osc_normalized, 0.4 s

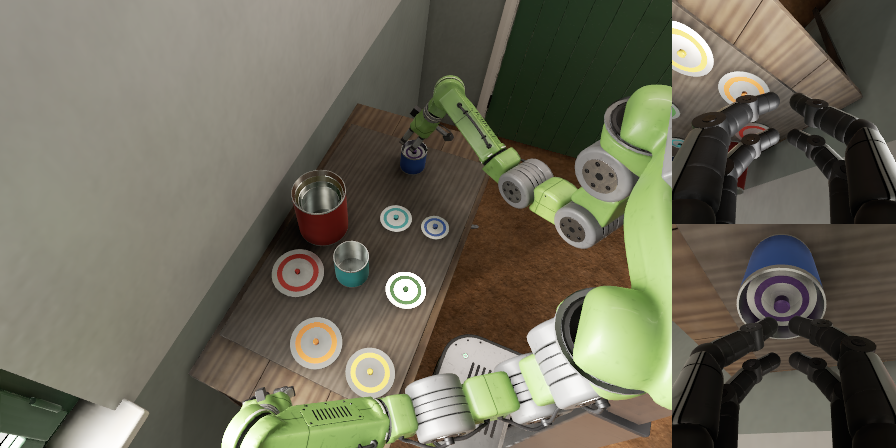R 556 -450 124, 37 -6 -93, 15 99 0, 8, tips 18 -12 147, 18 12 147, -18 12 147, -18 -11 146. L 520 420 245, 25 -28 -93, 75 67 0, 8, tips 18 12 146, 18 -12 147, -18 -11 146, -18 11 146. Base. Camera 281 491 1167, 29 -46 -84, -90 -44 -6

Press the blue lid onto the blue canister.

[-0.007, 0.022, 0.023, -0.001, 0.001, -0.028, 0.88, 0.000, 0.000, 0.000, 0.000, 0.000, 0.000, 0.000, 0.000, 0.000, 0.000, 0.000, 0.000, 0.000, 0.000, 0.000, 0.000, 0.000, 0.000, 0.87, 0.000, 0.000, 0.000, 0.000, 0.000, 0.000, 0.000, 0.000, 0.000, 0.000, 0.000, 0.000, 0.000, 0.000, 0.000]
